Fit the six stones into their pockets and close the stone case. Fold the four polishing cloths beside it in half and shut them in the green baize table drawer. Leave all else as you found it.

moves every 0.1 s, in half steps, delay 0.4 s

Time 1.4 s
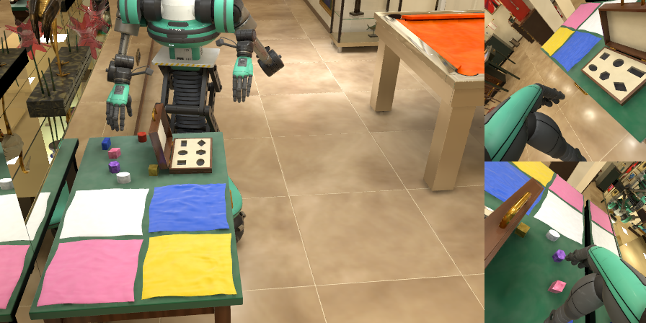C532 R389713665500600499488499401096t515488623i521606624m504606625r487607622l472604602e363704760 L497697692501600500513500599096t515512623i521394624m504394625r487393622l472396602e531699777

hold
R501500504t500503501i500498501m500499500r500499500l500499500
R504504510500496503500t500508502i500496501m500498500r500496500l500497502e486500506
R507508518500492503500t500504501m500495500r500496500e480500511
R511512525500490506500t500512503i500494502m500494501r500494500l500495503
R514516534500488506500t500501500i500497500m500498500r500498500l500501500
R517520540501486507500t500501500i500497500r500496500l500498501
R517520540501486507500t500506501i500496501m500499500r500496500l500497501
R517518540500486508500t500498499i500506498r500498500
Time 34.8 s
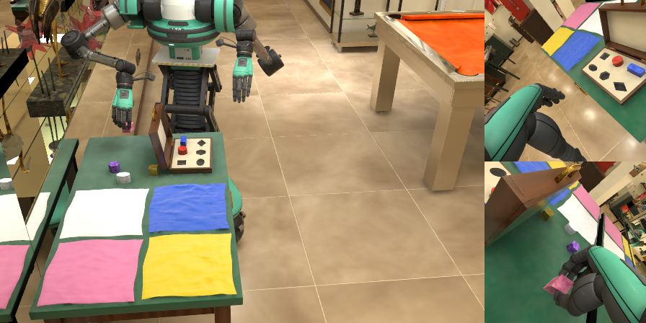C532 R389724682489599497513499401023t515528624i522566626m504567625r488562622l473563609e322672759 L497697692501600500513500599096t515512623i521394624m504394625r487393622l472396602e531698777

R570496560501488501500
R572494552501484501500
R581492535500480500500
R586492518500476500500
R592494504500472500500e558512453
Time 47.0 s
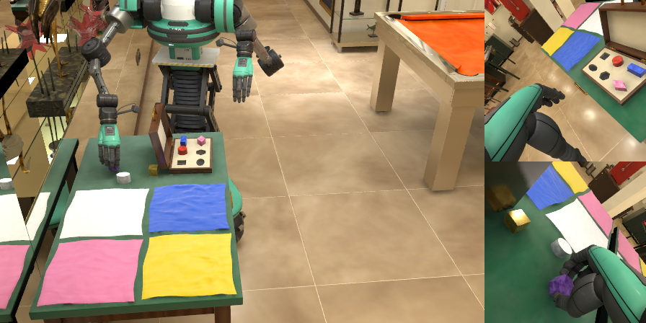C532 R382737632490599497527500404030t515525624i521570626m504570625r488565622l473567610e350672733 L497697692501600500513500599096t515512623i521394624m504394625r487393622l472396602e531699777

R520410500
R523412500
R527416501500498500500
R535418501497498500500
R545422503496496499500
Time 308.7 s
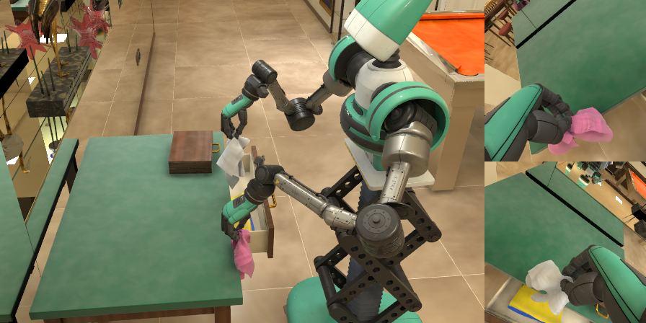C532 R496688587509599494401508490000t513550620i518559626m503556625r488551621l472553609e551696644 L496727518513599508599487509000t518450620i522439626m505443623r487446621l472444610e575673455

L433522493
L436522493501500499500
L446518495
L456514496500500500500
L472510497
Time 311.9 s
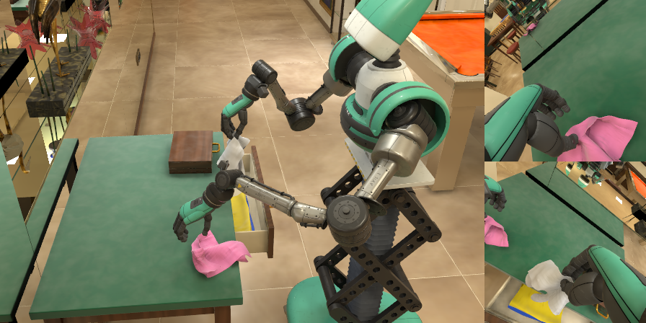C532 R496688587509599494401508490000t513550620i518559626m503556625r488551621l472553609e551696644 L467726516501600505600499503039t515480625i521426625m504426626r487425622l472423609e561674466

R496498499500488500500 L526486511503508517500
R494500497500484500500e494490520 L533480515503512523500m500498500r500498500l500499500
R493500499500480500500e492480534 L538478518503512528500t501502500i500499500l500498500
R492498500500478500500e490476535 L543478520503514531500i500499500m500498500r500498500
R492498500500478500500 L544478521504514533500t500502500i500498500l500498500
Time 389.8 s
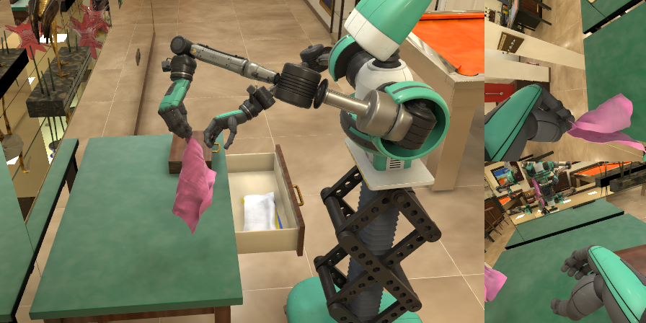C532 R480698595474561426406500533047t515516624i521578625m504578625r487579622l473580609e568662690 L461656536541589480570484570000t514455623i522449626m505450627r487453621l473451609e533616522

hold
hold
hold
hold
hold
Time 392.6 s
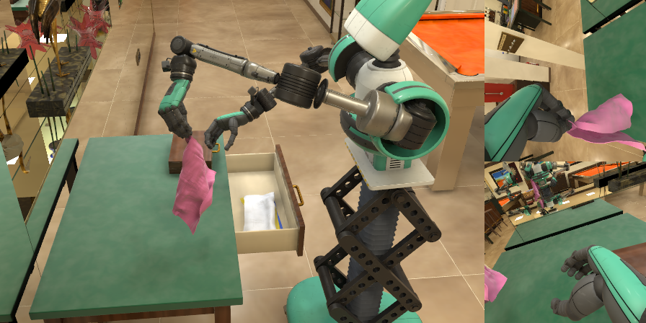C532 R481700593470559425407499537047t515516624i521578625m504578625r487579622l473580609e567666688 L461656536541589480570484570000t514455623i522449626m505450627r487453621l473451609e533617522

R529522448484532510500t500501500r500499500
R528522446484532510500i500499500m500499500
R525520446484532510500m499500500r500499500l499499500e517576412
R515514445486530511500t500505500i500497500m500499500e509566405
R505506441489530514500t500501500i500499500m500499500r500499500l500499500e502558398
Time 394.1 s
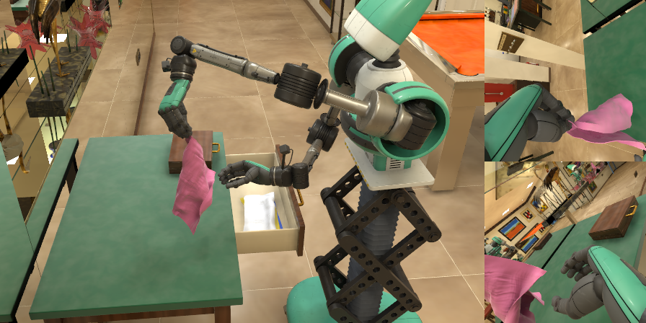C532 R488707552409519462461500592040t515519624i520574625m504575625r488575622l473577609e570709622 L461656536541589480570484570000t514455623i522449626m505450627r487453621l473451609e533617522

hold
hold
hold
hold
R496500499
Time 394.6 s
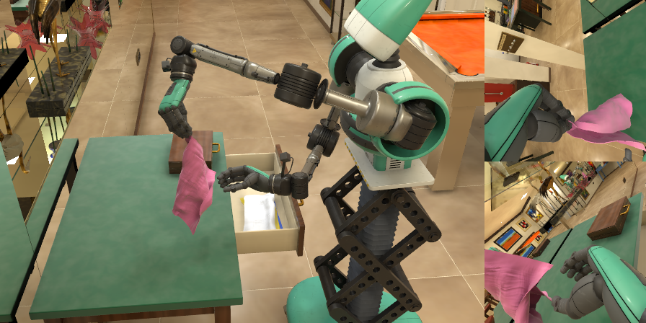C532 R487706549407516466466499594040t515519624i521574625m504574625r488575622l473577609e570709618 L461656536541589480570484570000t514455623i522449626m505450627r487453621l473451609e533617522

R490500496t500501500i500499500l500499500
R483502492497500500500
R477502489r500499500
R473504487m500499500
R470504485m500500501l500499500e476488482
R469504483t500505500i500497500m500499500e466484483
R469504486t500502500i500499500m500498500r500499500l500499500e459482487
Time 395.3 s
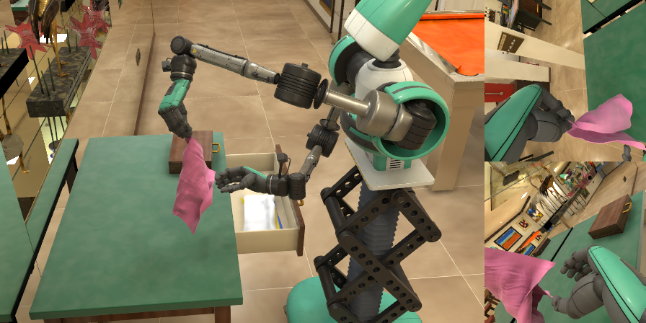C532 R484707548407515466466501594039t515520624i521573625m504574625r488575622l473576609e568708616 L461656536541589480570484570000t514455623i522449626m505450627r487453621l473451609e533617522

R469506486t500504499i500498499l500499500e459480490
R470504487t500499500i499500500m500499500r500498500l500499500e460478489
R474504489m500499500e473482487
R482502490i500500501e486490486
R487502493
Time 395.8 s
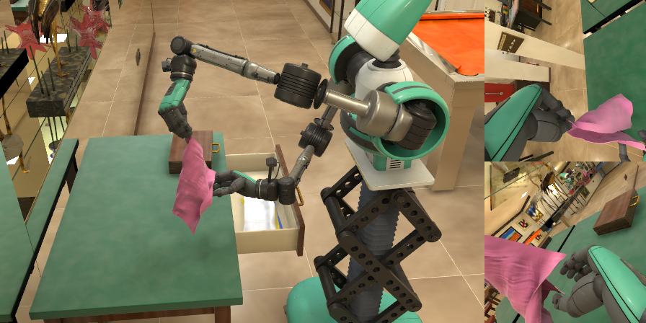C532 R475708544407515466466500594034t515523624i521571625m504573625r488573622l473575609e560704613 L461656536541589480570484570000t514455623i522449626m505450627r487453621l473451609e533617522

R493500496
R496500499
hold
hold
Rt500503500i500495500m500497500r500497500l500498500
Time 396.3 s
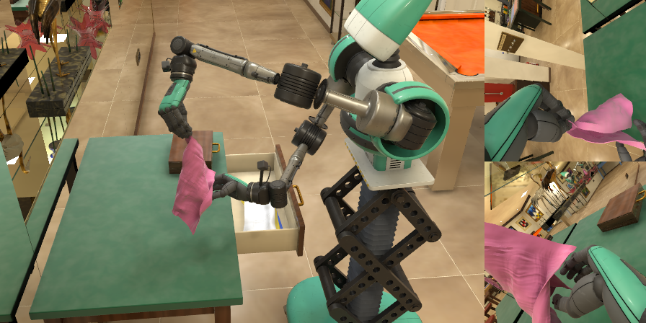C532 R471709542407515467466500594034t515522624i521571626m504572625r488572622l473575609e556701610 L461656536541589480570484570000t514455623i522449626m505450627r487453621l473451609e533617522

Rt500505500i500493500m500495500r500494500l500492500
Ri500493500m500495500l500490500
Rt500504500i500495499m500495500r500494500l500495500
Rt500504500m500495500l500497500
Rt500504500
Rt500503499i500498499m500499499
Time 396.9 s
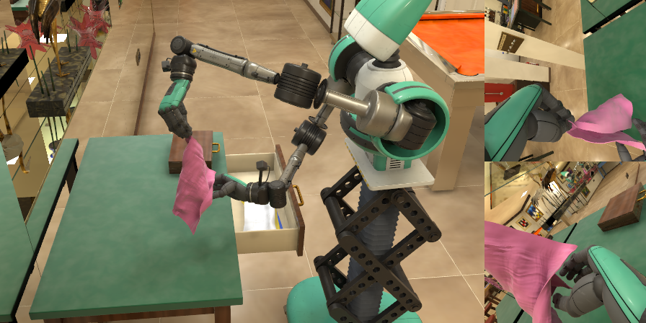C532 R470709542407515466466500594029t515524624i521567626m504569625r488569622l473572609e556701610 L461656536541589480570484570000t514455623i522449626m505450627r487453621l473451609e533617522

Rt501510497i500494499m500498499
Rt500504500i500498501m500497500r500497500l500497500
Rt499501501i500498501m500496501r500494500l500494500
Rt499499502i500497501m500496501
Rt499502501i500495500m500495500r500494500l500494500
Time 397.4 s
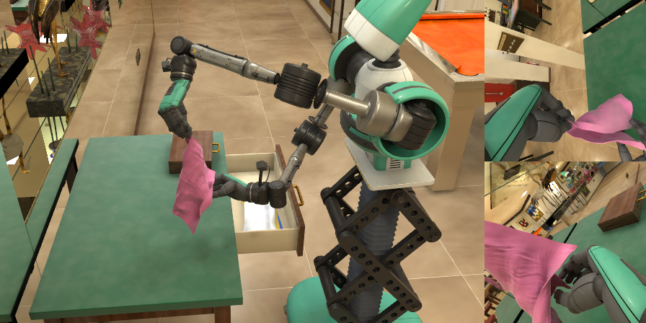C532 R470709542407515466466500594016t515531624i521561624m504563625r488563622l473565609e556701610 L461656536541589480570484570000t514455623i522449626m505450627r487453621l473451609e533617522

Rt500505500i500494500m500494500r500494500l500494500
Rt500506500i500494500m500494500r500494500l500494500
Rt500506500i500494500m500494500r500494499l500494500
Rt500505500i500494499m500494500r500494499l500495500
Rt500508499i500494498m500495499
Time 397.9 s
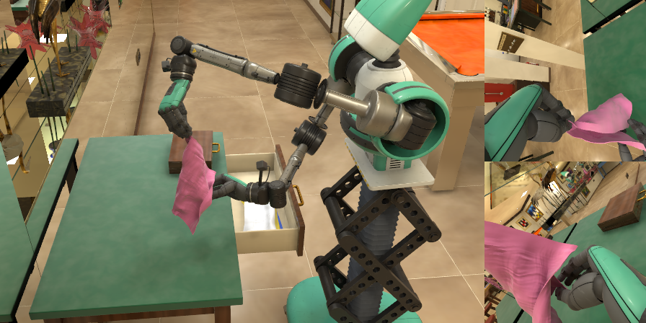C532 R470709542407515466466500594007t515535625i521556626m504557626r488557622l473558610e556701610 L461656536541589480570484570000t514455623i522449626m505450627r487453621l473451609e533617522

Rt500507499i499496499m500498499r500498500
Rt502520493i498490496m501494497
Rt504534485i498483493m501490495
Rt506541478i498477489m501487493
hold
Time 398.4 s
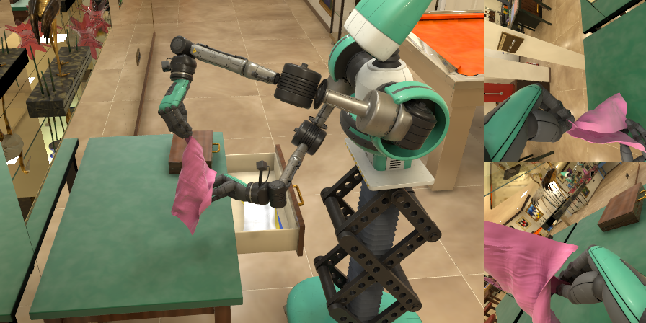C532 R470709542407515466466500594000t515538626i522551626m504550626r487547621l473550610e556701610 L461656536541589480570484570000t514455623i522449626m505450627r487453621l473451609e533617522

hold
R500498506500498497500 L501502499501504501500
R499494513503494494500 L503504497504506504500e497498463
R496490524507488490500 L507504496509510508500
R496486533508484486500 L508506494510514510500
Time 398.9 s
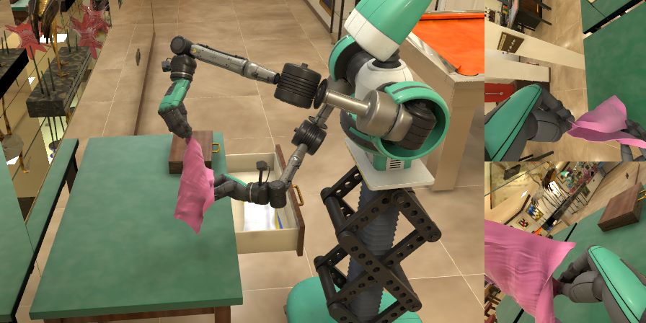C532 R470709542407515466466500594000t515540626i521550626m505549626r487547621l473549610e556701610 L461656536541589480570484570000t514455623i522449626m505450627r487453621l473451609e533617522

R495482540510480484500i498478489 L508506494513518513500
R493482541510478484500 L508508494513520513500
R492482542510478482500 L510508493514520514500
R493482541510478482500 L510510493514520514500
R495480540511476483500 L510510493514520514500
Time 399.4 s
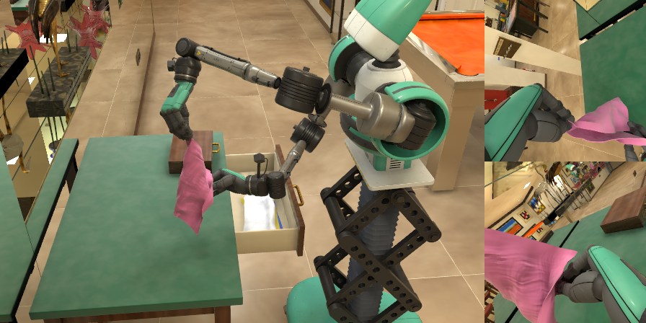C532 R470707547412525459457499590000t515541625i521550626m505549626r487547621l473549610e556703622 L462658535534592482576485563000t514454623i522449626m505450627r487453621l473451609e534614507

R495482540513476484500e488480567 L510510493514518511500
R495480537513478484500 L510510496513516510500
R496480533514478486500 L510512499510514507500
R499478530517476489500 L510512501509514506500
R500478528518476490500 L510512501508512503500
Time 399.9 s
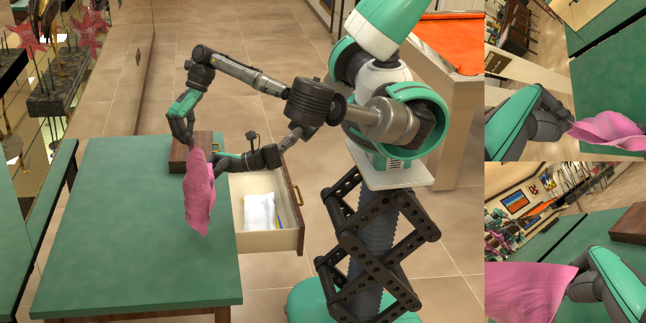C532 R469704556426541447441499581000t516542625i521552626m505549626r487547621l473549610e555702636 L464660534520597488587488548000t514454623i522449626m505450627r487453621l473451609e538614492

R500478525518476490500 L510512501508510503500
R500478525518476490500 L510512501508510503500
R500480525518478490500 L510512501508510503500
R500478525518478490500e483460540 L510512499507512504500
R500478525517476489500 L510512499509512506500
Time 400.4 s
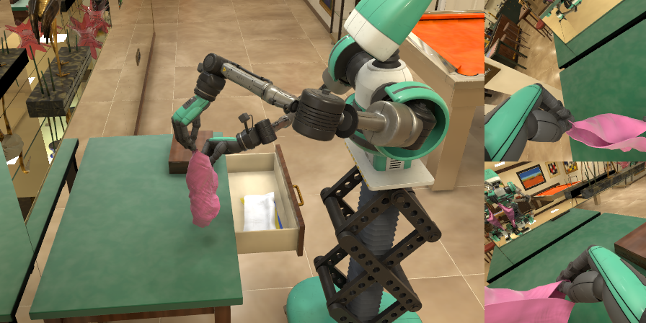C532 R469699564443557440426497567000t516544624i522552626m505549626r487547621l473549610e552695650 L466663534512599495593490535000t514454623i522449626m505450627r487453621l473451609e541616482

R500476525517476489500 L510512501510510504500
R500480525518476490500 L510512501508510503500
R500480523518476490500 L510512501507510504500
R500480523518476490500 L510512501507512504500
R499478524518476490500 L510512501508512503500
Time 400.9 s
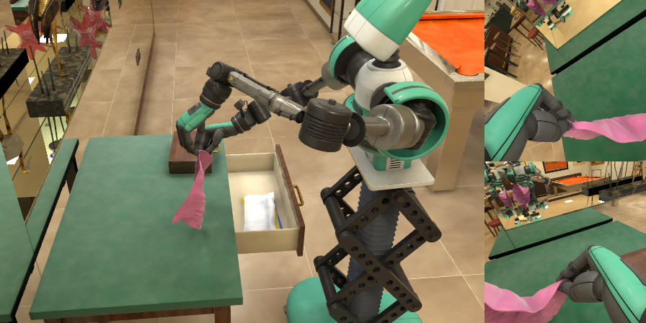C532 R470694571464572441412495547000t515545624i522553626m505549626r487547621l473549610e548684662 L468667534508600501597492524000t514454623i522449626m505450627r487453621l473451609e545620474

R500480525518476490500 L511512500508510503500
R502480524518478490500 L511512503507510504500
R503480525520478491500 L513512507506508503500
R504478527523478494500 L514512514503508503500
R506478528523478497500 L516512518501506501500
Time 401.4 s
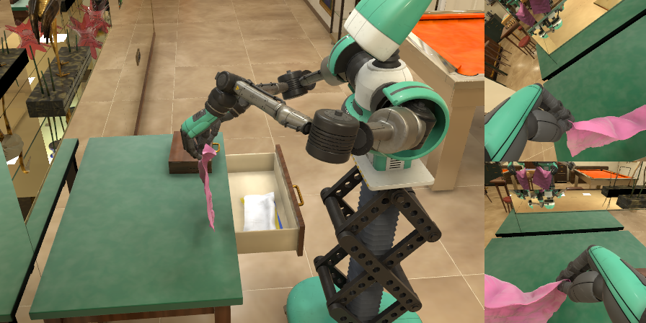C532 R471690577481583447404496529000t515545624i522553626m505549626r487547621l473549610e545677666 L470670535505600507599494515000t514454623i522449626m505450627r487453621l473451609e547622469

R507480527523480497500 L517512520499506501500
R507480527524480498500 L518512521497506500500
R509480528524480498500t505534481 L518512521497506500500
R509480528524480498500 L518512521499504501500
R509480528524480498500 L519512524499504501500
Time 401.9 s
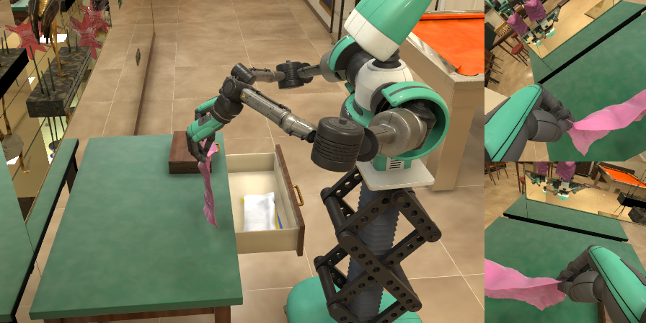C532 R472685584495592461400499510000t515545624i522553626m505549626r487547621l473549610e543669670 L474673537503599510600496508000t514454623i522449626m505450627r487453621l473451609e549625466

R510482530525480497500 L521512527499506501500
R514484537523482497500 L523512531
R523490548517486497500 L531512542499504499500
R534498559510492499500e541474549 L538512555
R540504565504496499500e557474559 L541508563
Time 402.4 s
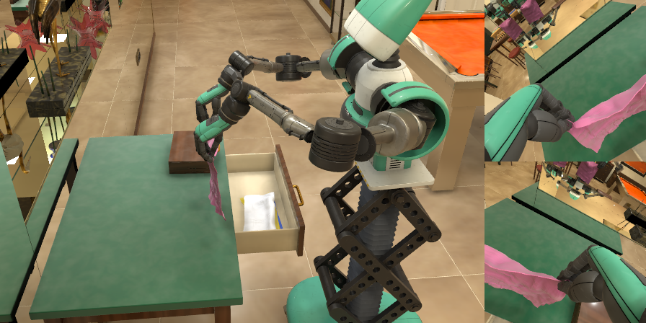C532 R474680592502598481400500492000t515545624i522553626m505549626r487547621l473549610e542663672 L478677543503600508600497504000t514454623i522449626m505450627r487453621l473451609e548625468

R541506566501498499500 L541508563500500497500e476490538
R540508565 L541508561e478488540
R540508562501500496500 L541508561
R540510562 L541510561
R539506563 L539506561500500497500
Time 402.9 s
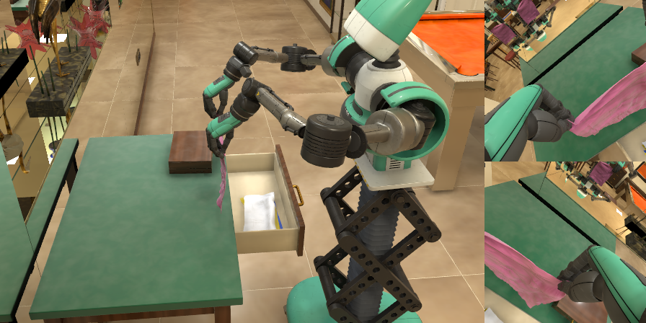C532 R482679607505600494402504481000t515546624i522553626m505549626r487547621l473549610e552656683 L487680556504600507600496501000t514454623i522449626m505450627r487453621l473451609e543625475

R541512563501498499500 L540514559
R540520559501498496500 L541522555500502497500
R534538548 L537538542500502497500
R527556532501500496500e534468505 L528554528e486518531
R520568520501500496500e525478503 L518568515500500497500e489522523
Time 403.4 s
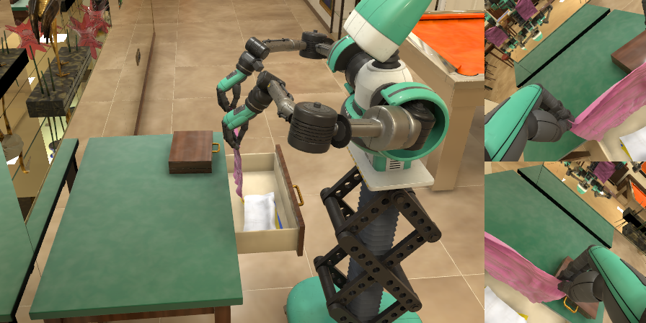C532 R493682624507600494402505482000t515546624i522553626m505549626r487547621l473549610e572644695 L498682572506600507600494501000t514454623i522449626m505450627r487453621l473451609e537624487

R511570511 L510572507501500496500
R506564506500500497500 L504564501501500496500
R501552501 L503552500
R500534500501500499500 L500534497
R500520500 L499520499
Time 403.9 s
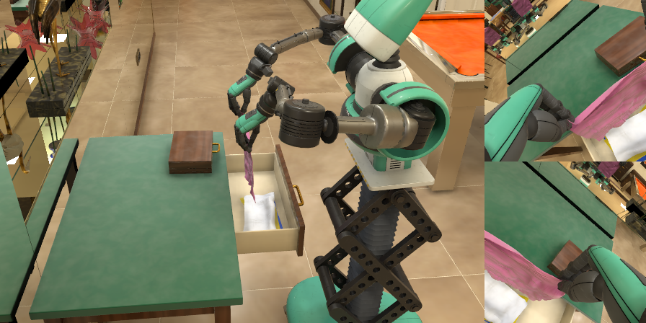C532 R500694633510599495402509481000t515546624i522553626m505549626r487547621l473549610e583635697 L505695581508599507600492501000t514454623i522449626m505450627r487453621l473451609e533629494

R500508500 L500510497499500499500
hold
hold
hold
hold
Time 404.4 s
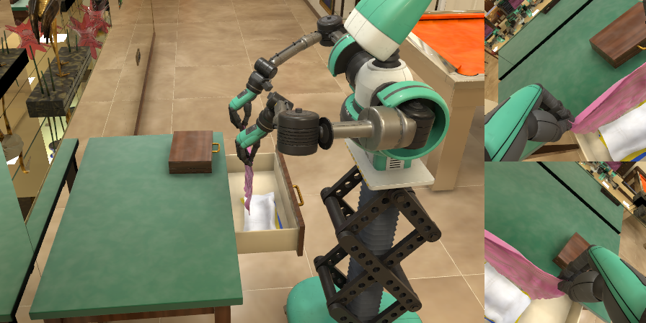C532 R500704634511599495402510481000t515546624i522553626m505549626r487547621l473549610e581637697 L506705582510599508600490501000t514454623i522449626m505450627r487453621l473451609e532634495

hold
hold
hold
hold
hold
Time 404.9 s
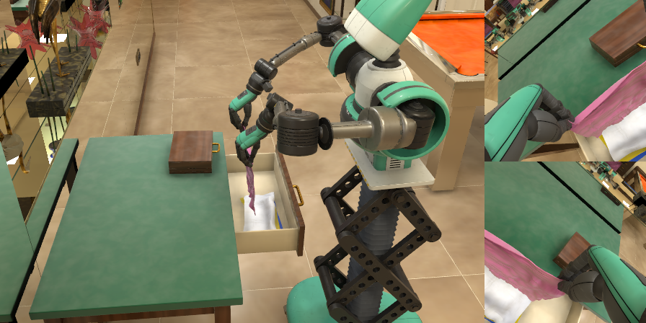C532 R500704634511599495402510481000t515546624i522553626m505549626r487547621l473549610e581637697 L506705581510599507599490501000t514454623i522449626m505450627r487453621l473451609e532634495

hold
hold
hold
hold
hold
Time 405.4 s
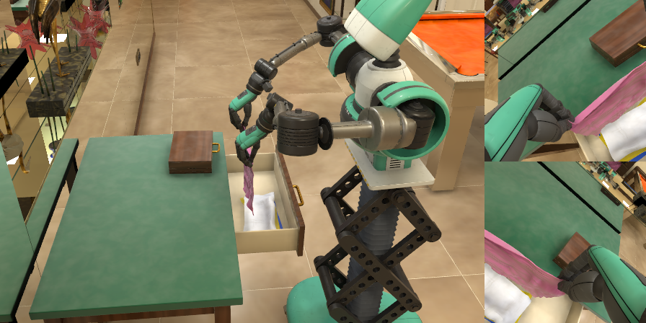C532 R500704634511599495402510481000t515546624i522553626m505549626r487547621l473549610e581637697 L506705581510599507599490501000t514454623i522449626m505450627r487453621l473451609e532634495

hold
hold
hold
hold
hold
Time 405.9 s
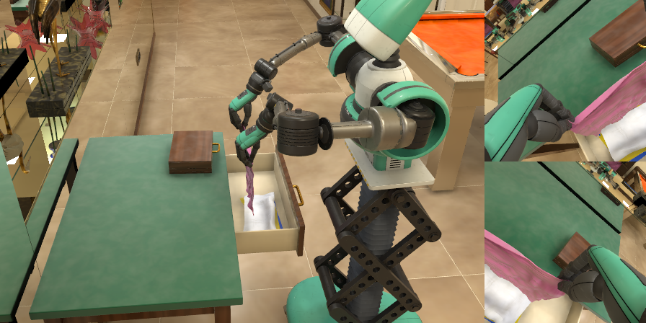C532 R500704634511599495402510481000t515546624i522553626m505549626r487547621l473549610e581637697 L506705581510599507599490501000t514454623i522449626m505450627r487453621l473451609e532634495

R500506500 L497506500
R500514500 L494514500
R500526500 L493526501
R501536501 L490534501
R501542501500498497500 L489542503e497516506
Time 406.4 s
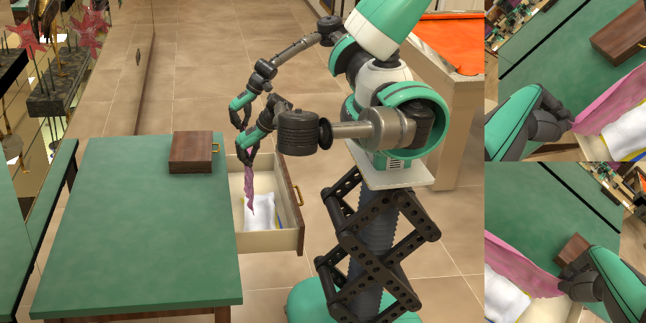C532 R500704634511599495402510481000t515546624i522553626m505549626r487547621l473549610e581637697 L506705581510599507599490501000t514454623i522449626m505450627r487453621l473451609e532634495

R500546500 L487546501e497516508
R500548500 L493546501500502500500
R503546500501500499500 L497548500501502499500
R510542501500500497500 L508544500500500497500
R518540501501500496500 L521542501501500496500
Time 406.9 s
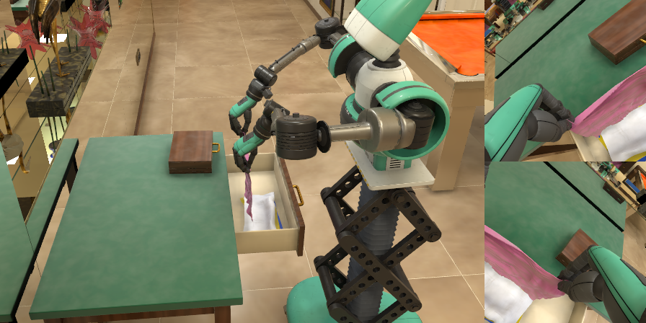C532 R500713634512599495402511481000t515546624i522553626m505549626r487547621l473549610e579641697 L503713582510599507599490501000t514454623i522449626m505450627r487453621l473451609e532638497

R528536503 L530534504501500496500
R534534503501498496500 L534532503
R537530503 L537530503500500497500e499512510
R537530503501500496500 L537532503499500496500
R535530504501500496500 L535530504499500496500
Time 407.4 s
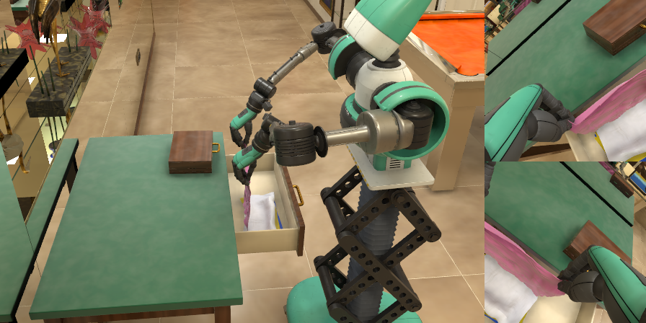C532 R502723634514599496403513481000t515546624i522553626m505549626r487547621l473549610e578644696 L504724582513599507599487500000t514454623i522449626m505450627r487453621l473451609e531644499

R534530503501500496500 L538530504500500494500
R535532504501500496500 L538530504
R535530504501500496500 L537530503501502496500
R535530504500498494500 L537532503e506532503
R535530504 L537532503499500496500e510544499
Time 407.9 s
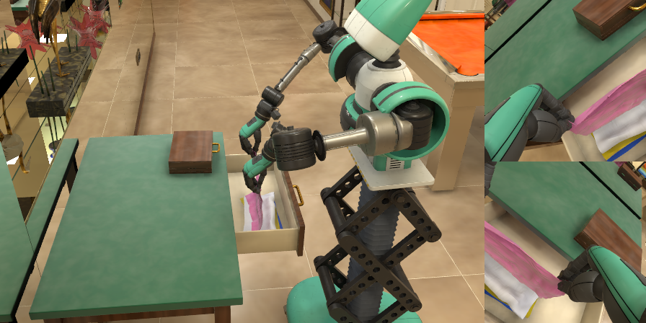C532 R512733635518598497403517480000t515546624i522553626m505549626r487547621l473549610e580643697 L514733583516598507599484500000t514454623i522449626m505450627r487453621l473451609e531650501

R535532504500500497500 L538532504499500496500
R537532503501500496500 L537530503500500494500
R537532503501500496500 L537530503e511536500
R534530503501500496500 L535530504501500496500e517546497
R528524503 L531526503e514538500
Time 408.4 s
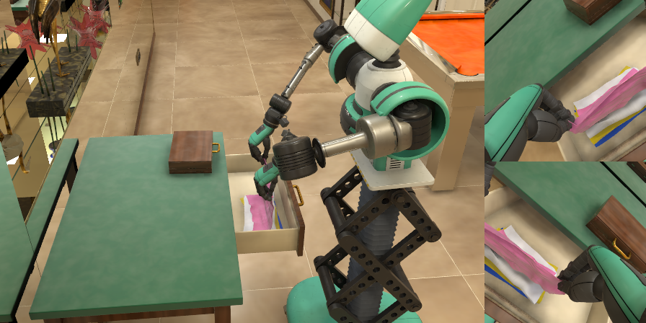C532 R521741636521598497404520480000t515546624i522553626m505549626r487547621l473549610e581642697 L524742584520598507598480500000t513454623i522449626m505450627r487453621l473451609e533658502

R523520503500500497500 L524520501500500497500e508524503
R516514501 L517514500
R510508501 L510508501
hold
R501500501
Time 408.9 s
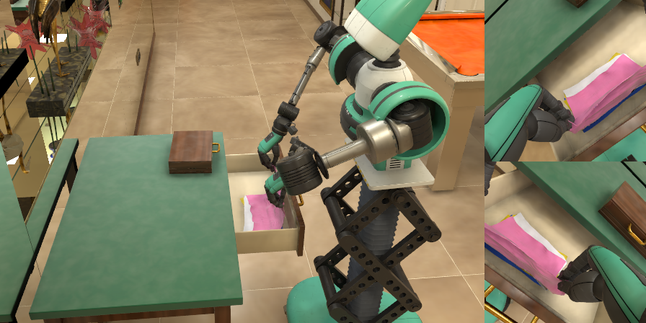C532 R529748637524597498405523480000t515546624i522553626m505549626r487547621l473549610e581643697 L532749585523597507597477499000t513454623i522449626m505450627r487453621l473451609e536666502

R500500500
hold
hold
hold
hold
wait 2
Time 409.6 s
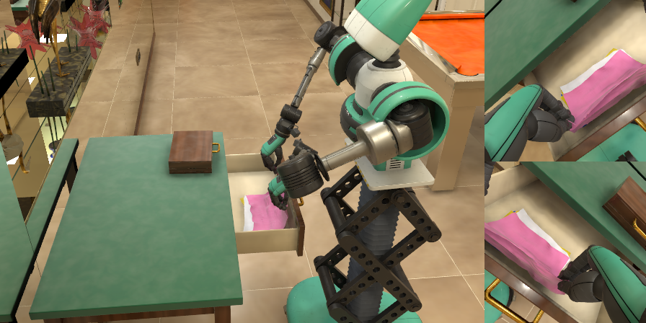C532 R532750637525597497405524480000t515546624i522553626m505549626r487547621l473549610e581644697 L535751585524597507597476499000t513454623i522449626m505450627r487453621l473451609e536668502

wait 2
R497504500501500499500 L499506499
R494510500 L496512499500500497500
R489520497501498496500 L493520499500500494500
R486526497503498494500 L489526500500500494500
R480530497503500494500 L483532500500500494500
R476530499501500496500 L477532500
R472530497500500497500 L475530500501500496500
R472528497500500497500 L475528500e500502508
R472528497501500496500 L473526499500500497500
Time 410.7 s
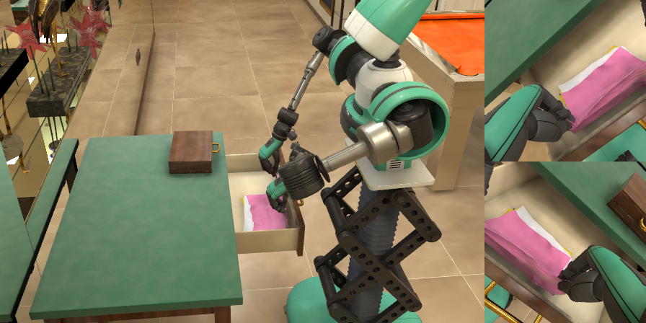C532 R530754637527596499406527480000t515546624i522553626m505549626r487547621l473549610e580648696 L533754585526596507596474500000t514454623i522449626m505450627r487453621l473451609e537670503

R470526499 L473526499500502497500
R470526499501500499500 L473526499500500497500
R472526497501500499500 L470526499500500497500
R470526496 L470526499
R469526497500500497500 L470524499
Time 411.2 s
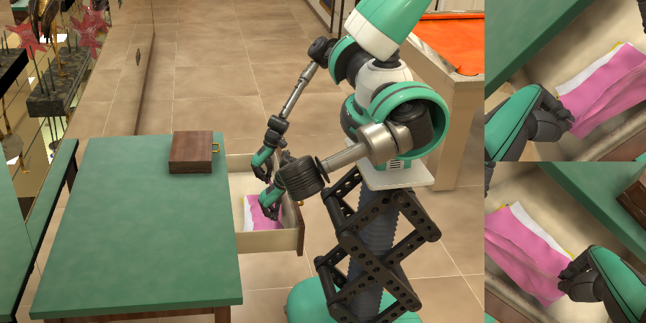C532 R523761636531595499407530480000t515546624i522553626m505549626r487547621l473549610e576658693 L527762585530595507595470499000t513454623i522449626m505450627r487453621l473451609e538671504

R473522499 L475520500500500500500
R482516499 L480516500
R487510499 L487510499
R492506500 L493506499500500500500
hold
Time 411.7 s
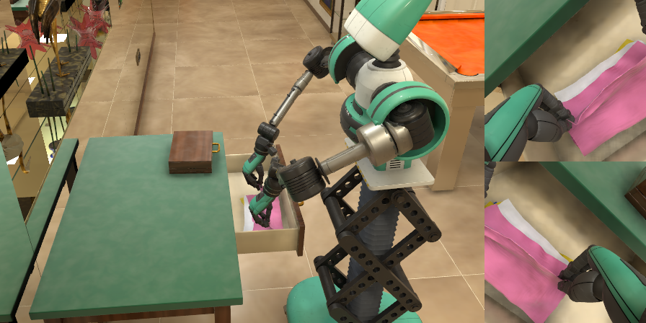C532 R514769635534594500408533480000t515546624i522553626m505550626r487547621l473549610e570667689 L519770585532595507595468499000t513454623i522449626m505450627r487453621l473451609e539674508

hold
L500500500
hold
hold
R500500500
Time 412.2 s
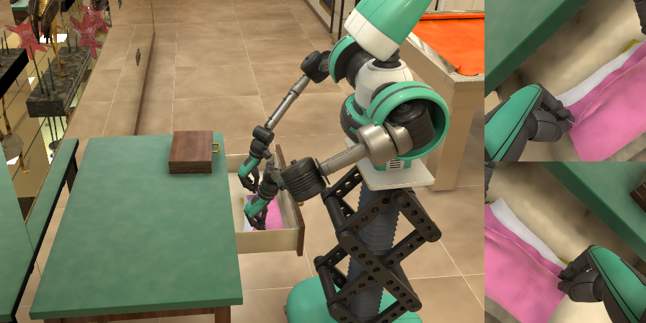C532 R512771635533594500408533480000t515546624i522553626m505550626r487547621l473549610e569669688 L517772585532594507595468499000t513454623i522449626m505450627r487453621l473451609e539675508

hold
L497498500
R500500500500500503500i497477490 L496498499501498501500i497522489
R497500500500500506500t504529484i497479490m500490494r500501500l499501500 L493498499501498504500t505472485i497520491m500511493r500498501l499499501
R494498500497500508500t502515493i498487495m499495497r500503500l499503500 L492500500500498508500t504485493i498510496m500506496r500497501l499496501
R493498499497500508500t500498499i499501499m499504498r500508500l499506500 L492500500499500510500t502503500i499499499m501497498r500492500l499494500
R493498499499500510500t500489501i499505499m499509500l500509500 L492498500500500511500t502511501i499496499m501492499r500493500l500491500
R493496499499500510500t500491501i499503499m500507500r500506500l500505500 L493496499501500510500t502508502m501496499l500495500
R496494499499502510500t499489501i499504498m500507500r500506500l500506500 L496494499500498508500t502509501i500494499m501495499r500495500l500496500
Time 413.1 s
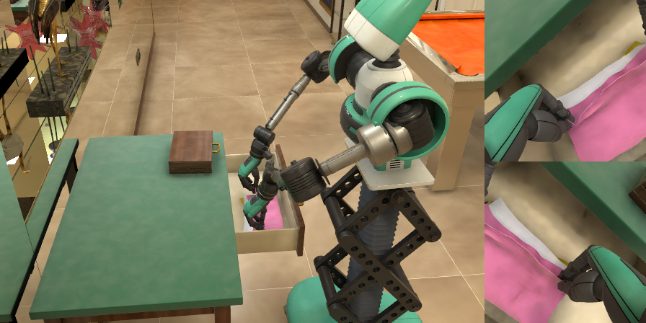C532 R511771635531595500407530480000t516546624i522553627m505550626r487547621l472550610e570669688 L515772584530595507595470499000t513455623i522449626m502450626r487452622l472450609e539675508

R497490500497502508500t500494500i500503499r500506500l500505500 L499490499500498508500i501494500m501496500r500494500l501495500
R500486500499500507500t500494500i500505500m500505500r500507500l500506500 L500484500t500506500i501493501m500494500r500494500l500494500
R501476501500500506500i500505501m500504500r500505500l500506500 L503478500500500506500r500495500l500494500
R507468501500500506500t500496500i500506500m500505500r500505500l500505500 L507470501500500506500t500504500i500495500m500495500r500494500l500495500
R516460501499500504500t500495500i500505500m500505500r500505500l500506500 L514462500500500506500t500504500i500496500m500495500r500495500l500495500
